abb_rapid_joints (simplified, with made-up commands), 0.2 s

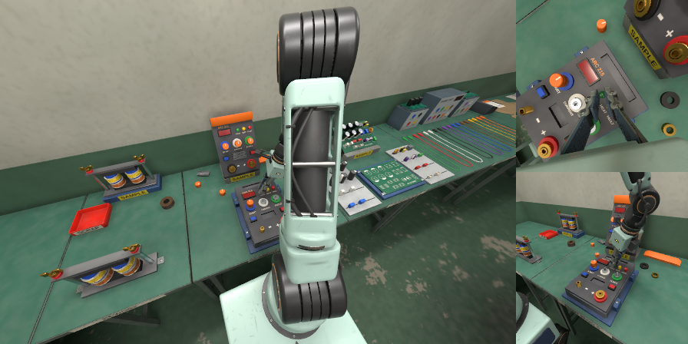R joints 16 27 -12 121 39 42 51, 427 -91 84, 11 32 -94, 94 -34 0, 14. Torso joints 324. Base. Camera -7 105 682, 64 -26 -72, -37 -93 0
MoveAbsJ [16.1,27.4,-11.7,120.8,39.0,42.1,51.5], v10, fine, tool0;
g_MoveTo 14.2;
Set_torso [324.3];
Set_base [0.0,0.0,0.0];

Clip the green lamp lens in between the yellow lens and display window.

MoveAbsJ [16.3,29.2,-11.2,120.5,39.6,41.0,50.9], v40, fine, tool0;
g_MoveTo 0.0;
Set_torso [323.5];
Set_base [-0.1,0.1,0.0];
